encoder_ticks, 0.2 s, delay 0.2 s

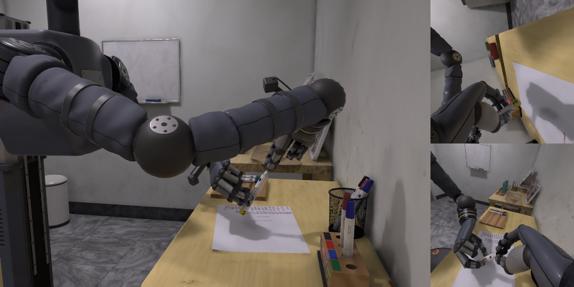R joints 66 23 -53 66 106 -90 -33, 543 -54 173, -45 16 -88, 18 98 9, 4, tips 15 38 123, 24 57 125, 6 59 125, -10 43 56, -22 42 51. L joints 19 24 -43 117 41 -44 -80, 492 -34 85, 83 -29 -47, 32 95 0, 10, tips 14 -34 124, 22 -59 125, 5 -59 125, -10 -43 56, -22 -42 51. Torso joints 625. Base. Camera 473 -866 354, -7 98 -16, 100 7 0
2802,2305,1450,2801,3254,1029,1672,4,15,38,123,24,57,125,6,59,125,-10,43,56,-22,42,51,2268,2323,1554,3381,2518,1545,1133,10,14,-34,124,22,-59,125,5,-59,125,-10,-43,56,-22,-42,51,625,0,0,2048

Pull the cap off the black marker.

2805,2303,1450,2796,3254,1025,1671,0,16,52,118,22,50,123,5,48,119,-10,43,56,-21,41,51,2268,2323,1554,3382,2518,1544,1133,0,18,-62,112,21,-45,119,5,-45,118,-10,-43,56,-21,-41,51,625,0,0,2048
